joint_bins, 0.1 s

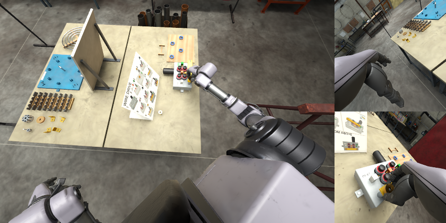R joints -6 39 102 22 -59 29, 460 -494 123, 0 1 -100, 95 -30 0, 22, tips 14 26 124, 22 62 125, 5 64 124, -12 43 56, -28 41 51. L joints -3 29 140 3 -109 49, 380 394 288, 0 0 -100, -78 -63 0, 96, tips 15 12 123, 26 -105 124, 5 -106 125, -16 -106 122, -40 -102 103. Torso joints 637. Base. Camera 199 -34 842, 24 -21 -95, -66 -75 0

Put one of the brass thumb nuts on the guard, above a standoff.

128 128 128 128 128 128 20 128 128 128 128 128 128 128 128 128 128 128 128 128 128 128 128 128 128 128 128 128 255 128 128 128 128 128 128 128 128 128 128 128 128 128 128 128 128 128 128 128
